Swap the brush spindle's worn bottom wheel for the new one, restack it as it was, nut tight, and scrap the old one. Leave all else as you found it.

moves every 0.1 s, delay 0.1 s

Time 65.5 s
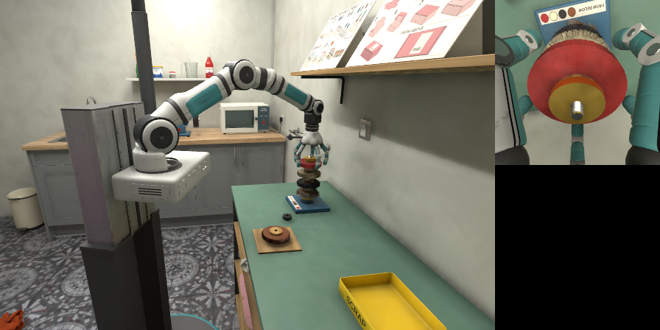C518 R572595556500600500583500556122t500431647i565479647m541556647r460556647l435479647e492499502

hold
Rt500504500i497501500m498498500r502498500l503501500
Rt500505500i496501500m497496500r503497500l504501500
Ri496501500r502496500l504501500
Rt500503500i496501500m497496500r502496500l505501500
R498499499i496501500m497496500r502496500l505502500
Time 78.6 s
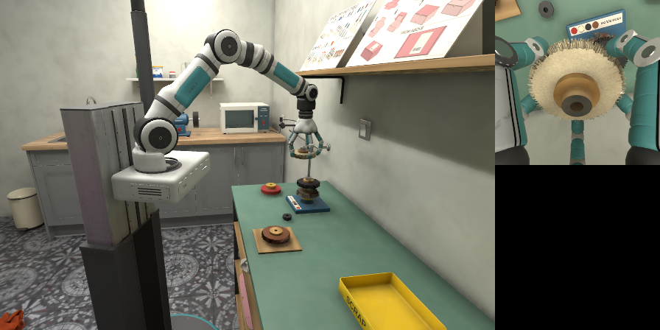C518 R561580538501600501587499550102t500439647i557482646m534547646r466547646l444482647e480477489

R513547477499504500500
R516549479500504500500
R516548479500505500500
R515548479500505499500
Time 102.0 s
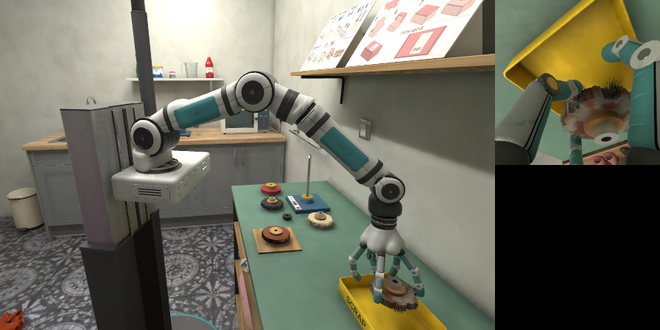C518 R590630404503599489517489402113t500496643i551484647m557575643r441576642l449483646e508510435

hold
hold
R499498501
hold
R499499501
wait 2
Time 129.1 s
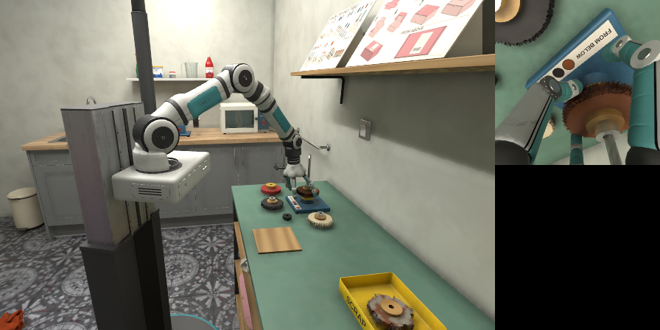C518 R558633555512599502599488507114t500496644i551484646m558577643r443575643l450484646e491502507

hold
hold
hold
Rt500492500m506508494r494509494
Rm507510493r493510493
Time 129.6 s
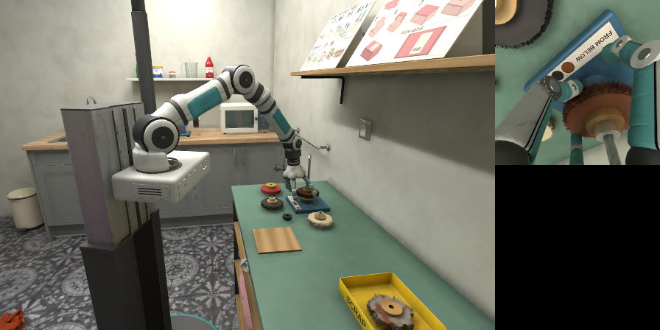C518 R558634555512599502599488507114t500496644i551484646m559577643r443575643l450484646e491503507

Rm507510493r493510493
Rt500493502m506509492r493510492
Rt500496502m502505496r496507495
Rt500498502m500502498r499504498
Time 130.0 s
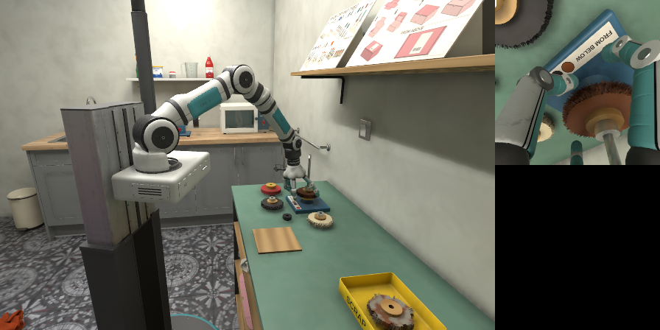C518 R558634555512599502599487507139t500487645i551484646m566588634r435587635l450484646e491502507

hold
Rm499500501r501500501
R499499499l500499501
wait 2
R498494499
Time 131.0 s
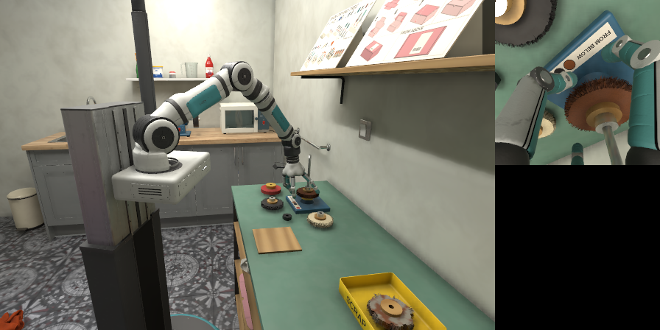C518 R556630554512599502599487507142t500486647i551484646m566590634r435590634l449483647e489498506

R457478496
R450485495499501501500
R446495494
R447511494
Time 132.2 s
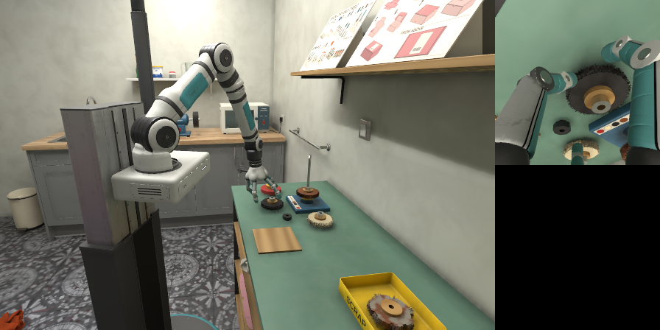C518 R513635550511599501599489504142t500486647i551484646m565590634r435590634l449483647e472485509

hold
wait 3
R500499500
hold
hold
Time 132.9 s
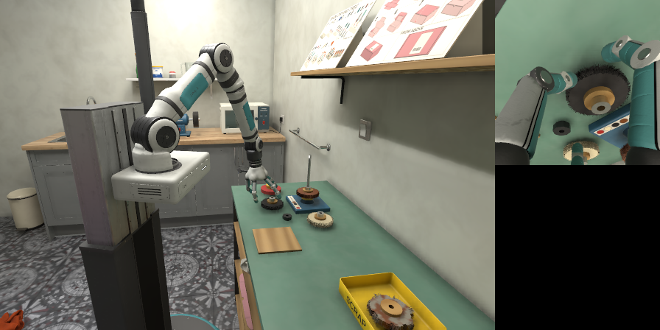C518 R513635550511599501599489504142t500486647i551484646m565590634r435590634l449483647e472485509

hold
Rt500511497
hold
Rt500509497
hold
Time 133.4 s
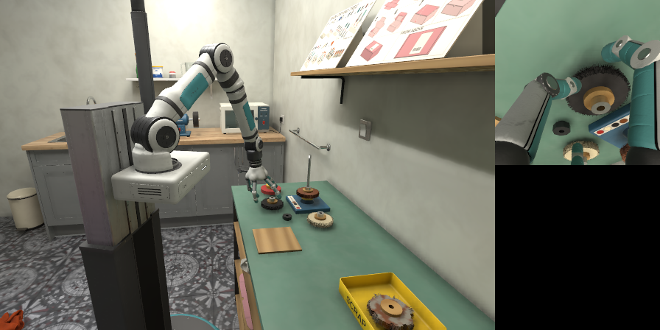C518 R513635550511599501599489504135t500495644i551484646m565590634r435590634l449483647e472485509

hold
Rt500501500
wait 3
R500506499
R501513499
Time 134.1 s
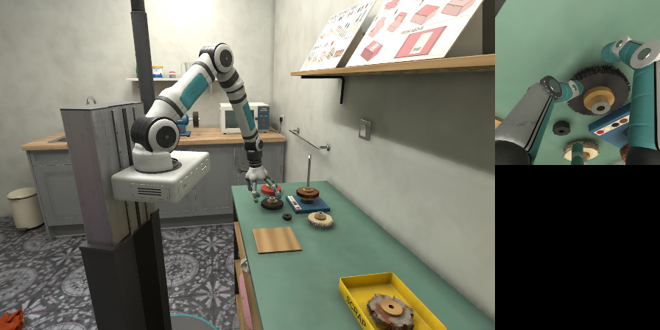C518 R513635550511599501599489505134t500498643i551484646m565590634r435590634l449483647e472485509

R501522499
R501526499500500500500
R500522499
R499514499500500500500
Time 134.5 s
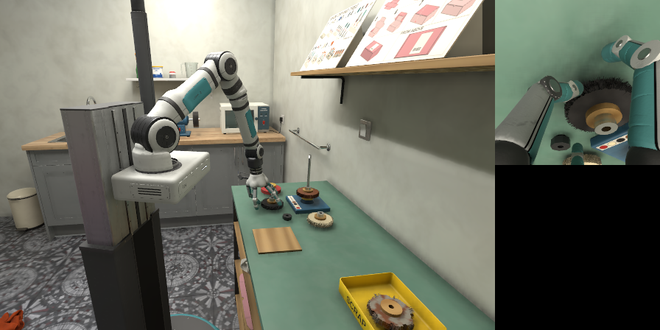C518 R514644550511599501599489504134t500498643i551484646m565590634r435590634l449483647e476491513

R499506499
hold
Ri500499501
hold
Rm496495504r504495504l500501500
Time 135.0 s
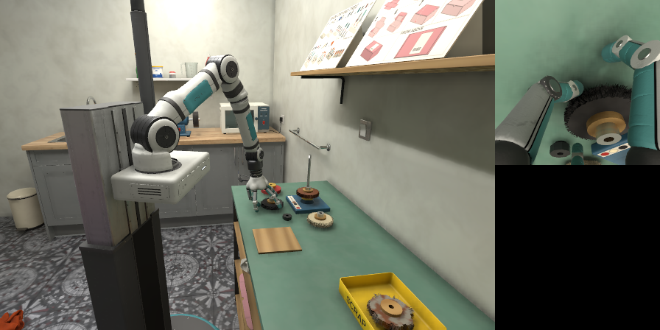C518 R514647550510599500599490505134t500498643i551484646m565590634r435590634l449483647e477494514

Ri500498501m493490507r506492506
Rm493490507r507490507l501501500
Ri501498501m492490507r507490507
Rm492490506r508490506l502501501
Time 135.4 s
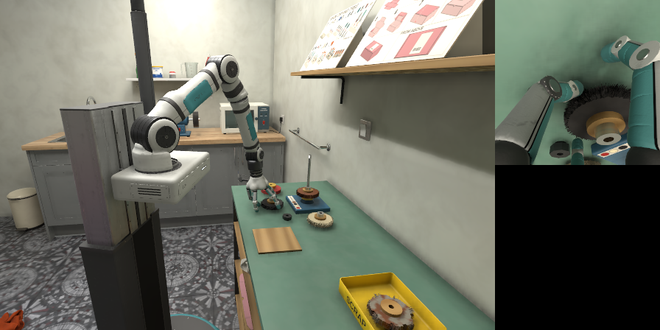C518 R514647550510599501599490504122t500498643i550484647m560582640r440583639l449484646e477494514

Ri502497501m492490506r508490506
Ri503498500m491490505r509490505l503501501
Rm490491505
hold
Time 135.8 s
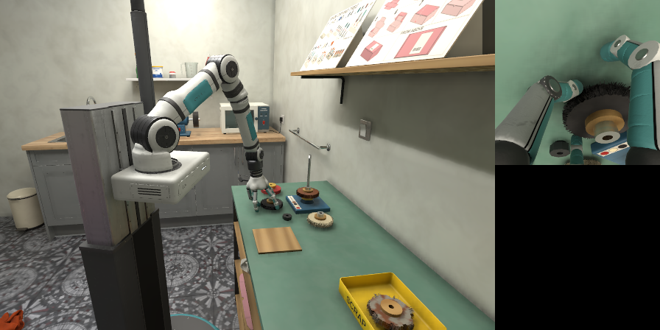C518 R514647550511599501599489504115t500497644i550483647m558577643r442577642l450483647e477494514

Rt500502498i499503499l499500499
Ri498504499r509494504
Rt500503498i497505499l498500498
Rt500503499i499501500
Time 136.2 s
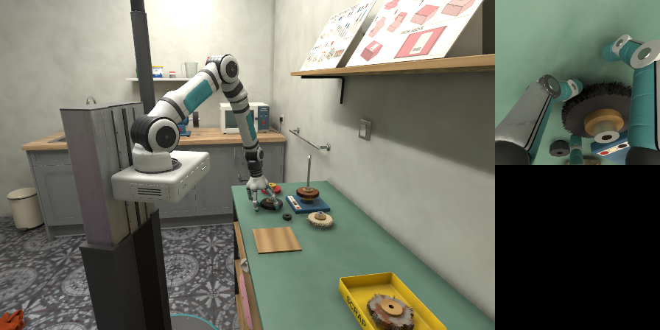C518 R514647550511599501599488504114t500496644i551484646m557576643r442576642l450483646e477494514

Rt500503500i500499501l499501500
R499497499i501498501l500500501
R500492499
R501481498500498501500
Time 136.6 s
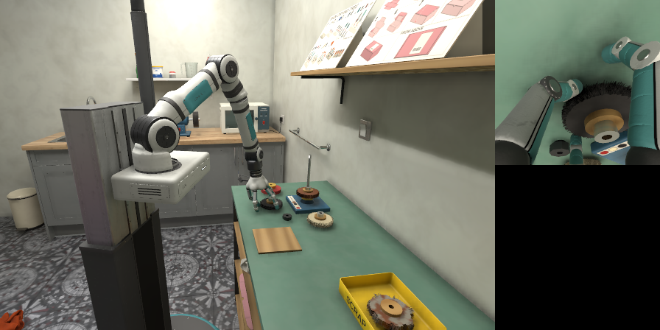C518 R514646550512599501599488505114t500496645i550485647m557575644r442576643l448484646e477493514

R504469498500495500500
R510458497500488500500
R516452496500481500500
R521449496500477500500
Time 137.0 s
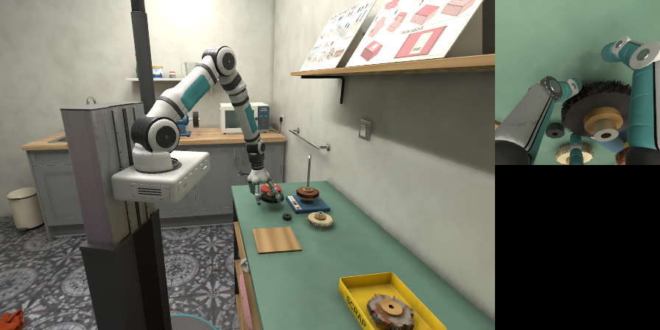C518 R516635550511599501599489513113t500495646i551484647m557574644r442575643l449484646e474486509

R522449496500476500500
R522450496500475500500
R522450496500475499500
R522449496500475499500
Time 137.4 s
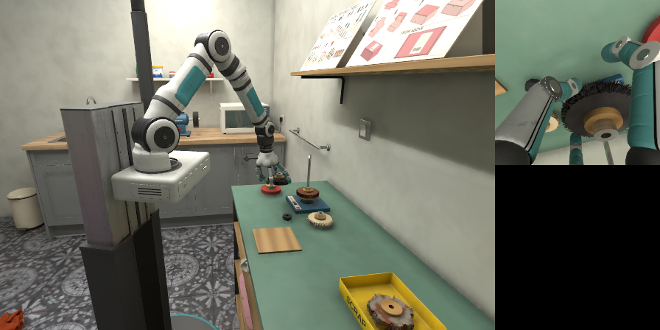C518 R526614548509599506588489546113t500495646i551484647m557574644r442575643l449484646e470475498

R522449496500475500500
R522450495499475500500
R523451495500475499500
R529455495500474499500
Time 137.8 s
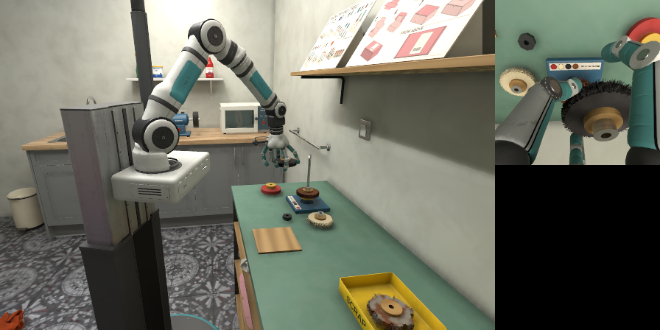C518 R536593547507599509565489575113t500495646i551484647m557574644r442575643l449484646e467470490

R536461494500472500500
R543473493500472500500
R549484492500472500500
R550493491500474500500
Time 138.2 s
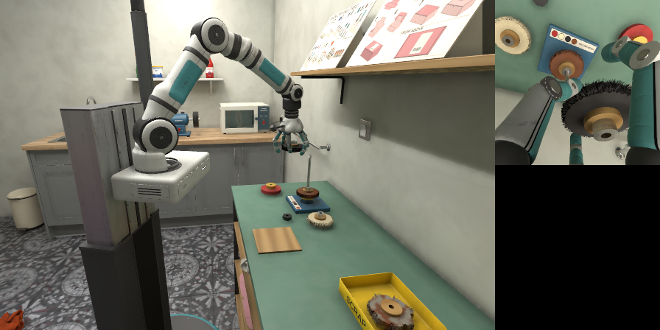C518 R551577545503599511531489594113t500495646i551484647m557574644r442575643l449484646e472471487

R547498491501477499500
R535503493501483499500
R523507495500489499500
R511508498500494499500
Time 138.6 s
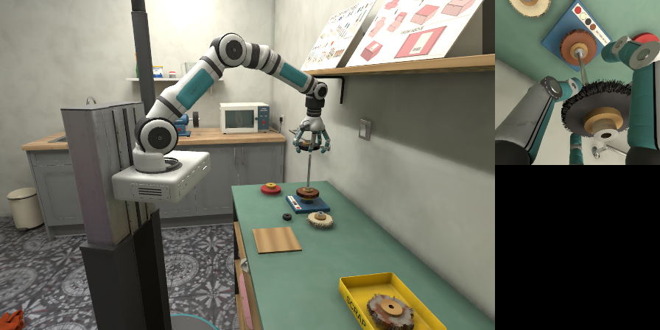C518 R570576542499599512498488599113t500495646i551484647m557574644r442575643l449484646e485482489

R502507499
R499503499
R498501499
R499499499
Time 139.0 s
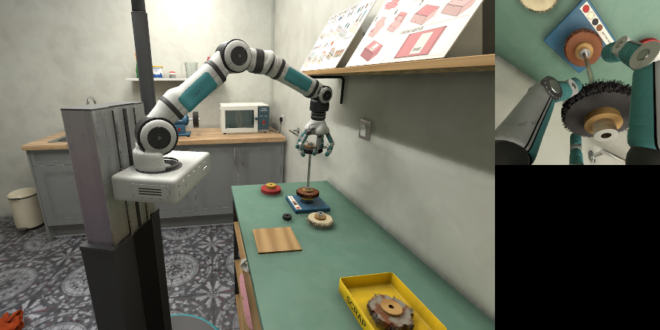C518 R573579542499599511493489599113t500495646i551484647m557574644r442575643l449484646e488485489

hold
hold
R499500500
R499502501500500500500
R499503500
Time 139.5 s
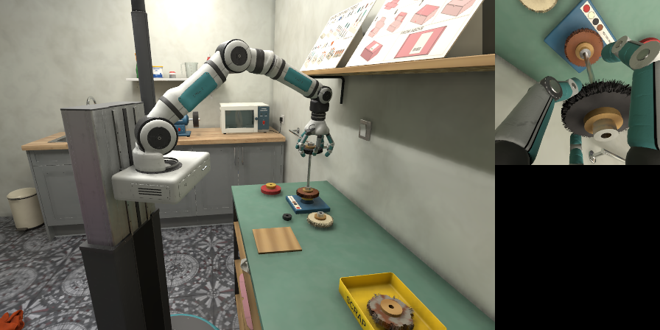C518 R573580542499599511493489599113t500495646i551484647m557574644r442575643l449484646e488485489

R499502499
R498502499
R498503499
R498505499
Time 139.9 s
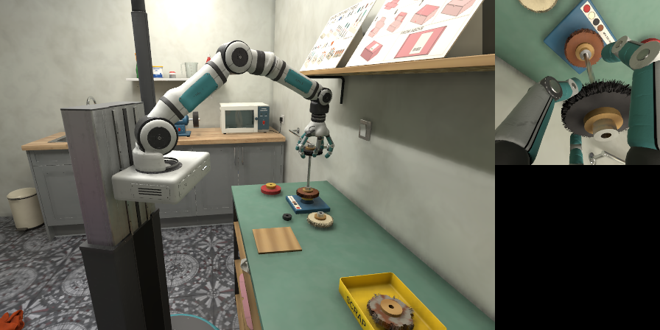C518 R574582542499599511493489599113t500495646i551484647m557574644r442575643l449484646e489486490

R499506499
R499505499
R499504499
R498503499
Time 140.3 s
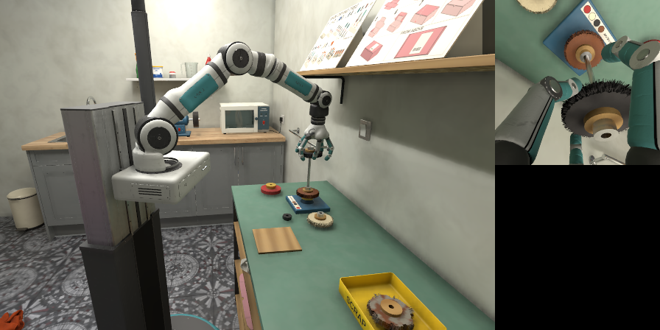C518 R574584542499599511493489599113t500495646i551484647m557574644r442575643l449484646e489486490

R498502499
R499501499
R499501499
hold
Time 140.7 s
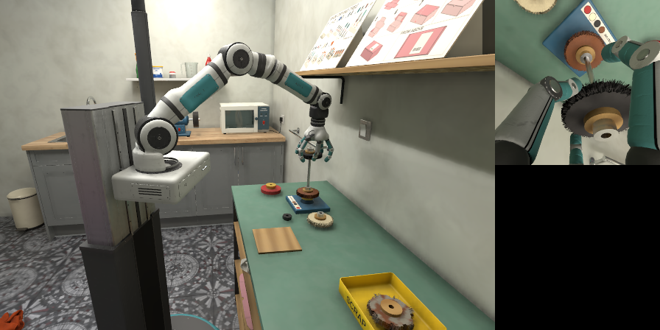C518 R573586542499599511493489599113t500495646i551484647m557574644r442575643l449484646e490487490

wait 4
R498498499
hold
hold
R498499499
hold
R498499499
R499504499
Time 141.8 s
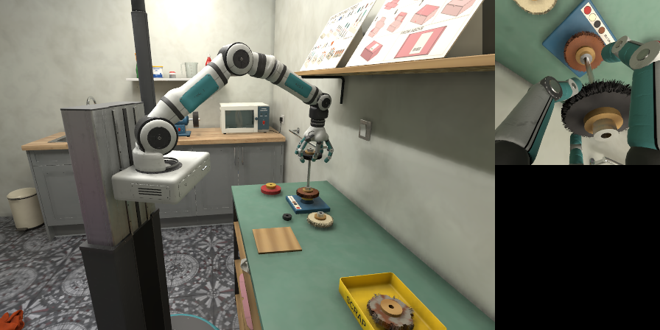C518 R573586542499599511493489599113t500495646i551484647m557574644r442575643l449484646e490487490

R499512499
R499523499
R499531499
R498536499
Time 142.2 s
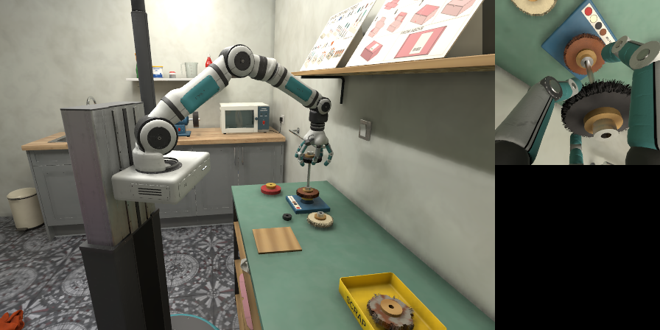C518 R573592542499599511493489599113t500495646i551484647m557574644r442575643l449484646e491489491

R499537499
R499537499
R499535499
R499531499
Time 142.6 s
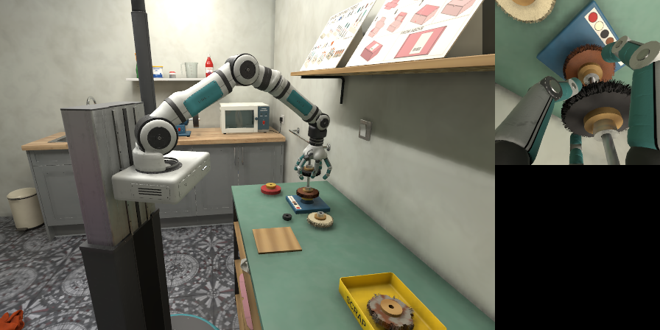C518 R573608542498599511493489599113t500495646i551484647m557574644r442575643l449484646e495496493

R499526499
R499517499
R498508499
R499502499
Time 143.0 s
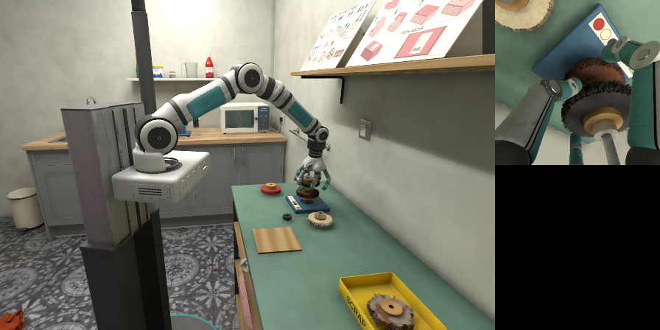C518 R573620542498599511493489599113t500495646i551484647m557574644r442575643l449484646e498502495

hold
hold
hold
Rt500492500m506509494r494509494l501500500
Rm507510493r493510493
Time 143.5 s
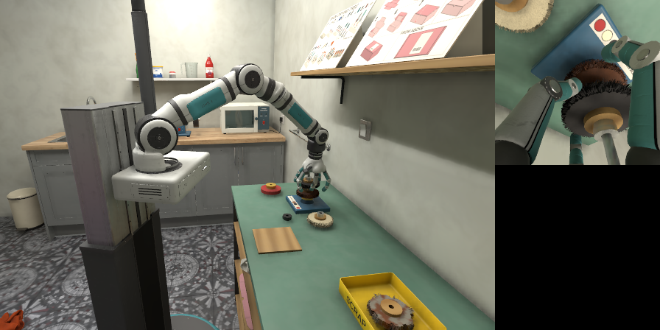C518 R573621542499599511493489599113t500495646i551484647m557574644r442575643l449484646e499502495

Rm507510493r493510493
Rt500495500m507510492r494510492
Rt500498501m504508495r497507496
Rm501505497r499504498
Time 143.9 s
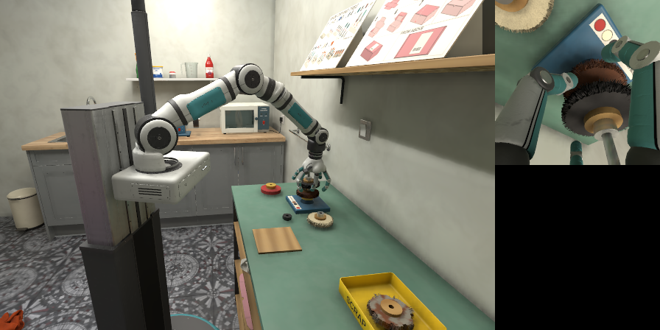C518 R573621542499599511493489599139t500486646i551484647m566587635r434587635l449484646e499502495

hold
Rm499500501r501500501
Rr501500501
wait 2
R498492498
R499485495m499500500
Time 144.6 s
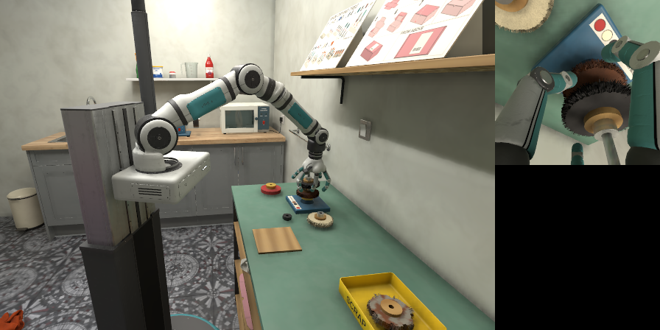C518 R573621542499599511493489599142t500486647i551484647m566590634r434590634l449484646e499502495

R500478486
R500476478499500500500
R500479479
R499485485
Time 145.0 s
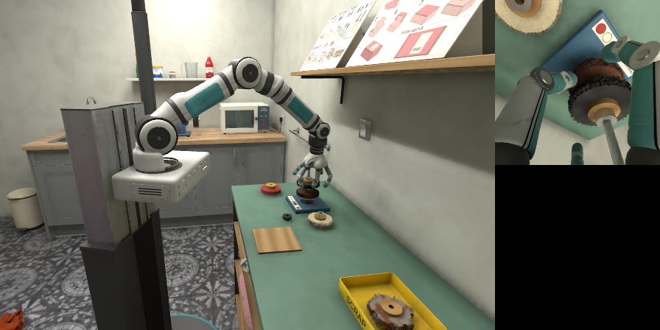C518 R574615538499599511493489599142t500486647i551484647m565590635r434590634l449484646e497496492

R499493492
hold
hold
hold
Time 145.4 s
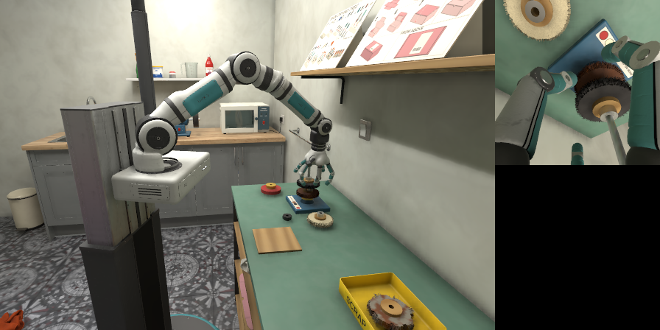C518 R574610533499599510493489599142t500486647i551484647m565590634r434590634l449484646e496494489

R499497494500504500500t500488501i492502500m480472514r521472514l508503500
R501495488500509500500t500467501i495501500m465451514r536451514l505502501
R503494478499518500500t500470500i499500500m470459510r530459510l501500500
R504495470498528500500t500475499i506498500m484477500r516478500l494498500
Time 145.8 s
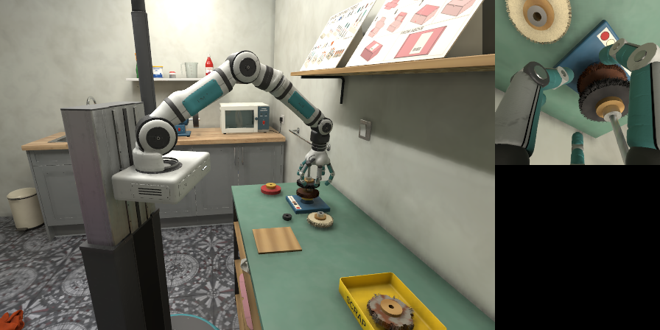C518 R574609531499599510499490599112t500473648i546485647m548567647r452567647l454485647e495493488

R505502464497538500500t500482499i509497500m498497498r502497498l491497500
R504513465496545501500t500485499i511496500m503504499r497504499l489496500
R504527472496548502500t500487499i511496499m506508499r494508499l489496500
R503537482497547503500t500488500i511496500m506509500r494509500l489496500
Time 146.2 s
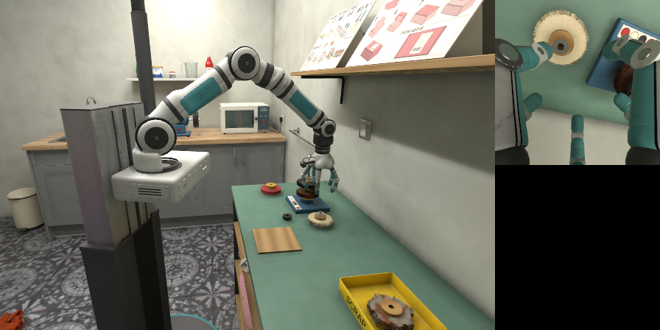C518 R577611517503600506549494587099t500443647i554483647m534547647r466547647l446483647e496491484

R501540490498540502500t500492500i508497500l492497500
R499536495498532502500m503504500r497504500
R499525498499521501500
R499515500500513500500
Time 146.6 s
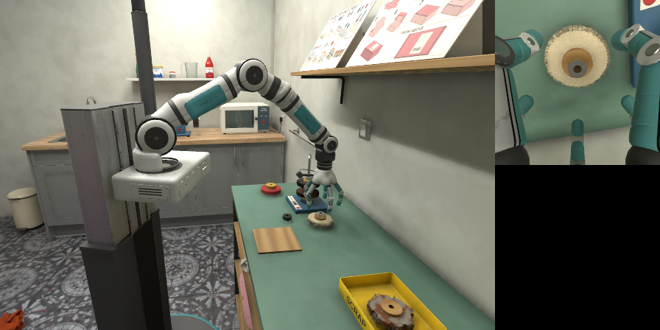C518 R578627512501600500590499545120t500432647i565479647m540555647r460555647l435479647e502501485

R499506500500506500500
hold
hold
hold
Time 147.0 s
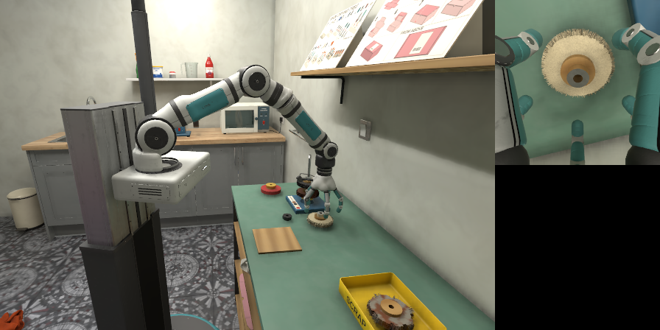C518 R578632512500600500594500534121t500431647i565479647m540556647r460556647l435478647e504504485

R499505499
R499513499
R498522499
R499526499
R499522499
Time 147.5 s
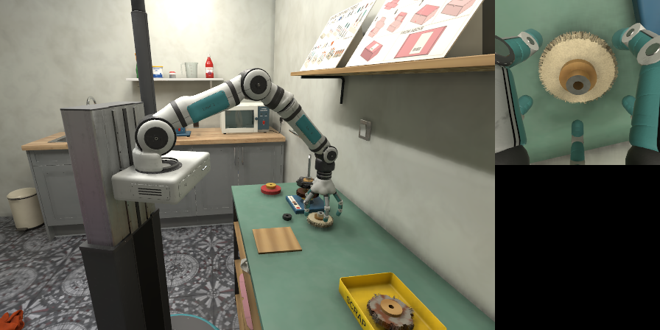C518 R578637512500600500594500534121t500431647i565479647m540556647r460556647l435478647e505507486

R499514499
R499506500
hold
hold
